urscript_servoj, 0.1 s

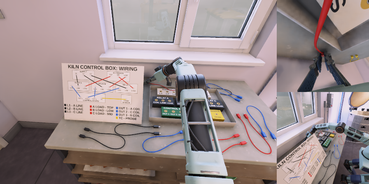R joints -1 70 -10 41 59 59 90, 818 146 23, 35 62 -70, -87 49 -1, 11. Torso joints 242. Base. Camera 5 142 589, 77 6 -63, 8 -100 0
servoj([-0.0183, 1.2192, -0.1681, 0.7128, 1.0320, 1.0294, 1.5783])
rq_move(235)
set_torso([0.242])
set_base([0.000, 0.000, 0.0000])

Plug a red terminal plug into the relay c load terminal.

servoj([-0.0178, 1.2006, -0.1686, 0.7265, 1.0296, 1.0340, 1.5800])
rq_move(255)
set_base([0.000, 0.000, -0.0001])
